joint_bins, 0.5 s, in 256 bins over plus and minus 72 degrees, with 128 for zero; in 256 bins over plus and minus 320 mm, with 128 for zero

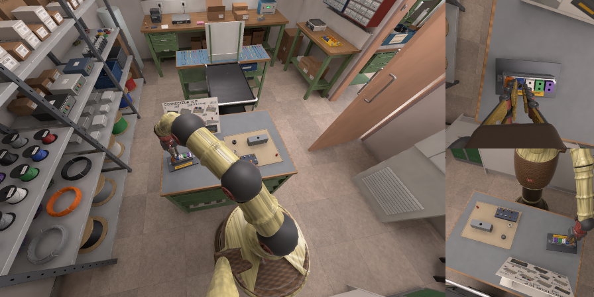R joints -33 49 23 63 0 45 18, 632 392 108, -1 -1 -100, 26 -97 1, 10. Torso joints 411. Base. Camera 48 183 1027, 52 -12 -85, -22 -98 1

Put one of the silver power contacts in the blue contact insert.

128 128 128 128 129 127 127 49 128 128 128 128
